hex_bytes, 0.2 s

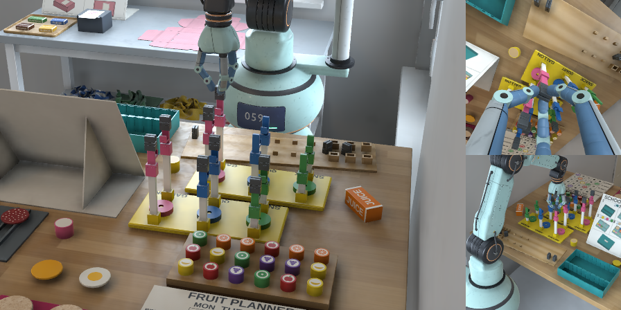R -24 629 1554, 1 100 -2, 97 -2 -25, 15, tips 0 -16 146, 14 7 146, -12 7 146. Base. Camera 862, 1 46 89, 100 -1 0

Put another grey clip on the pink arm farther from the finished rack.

8047FB84D800800800FFF800800800800800800800800800800800800
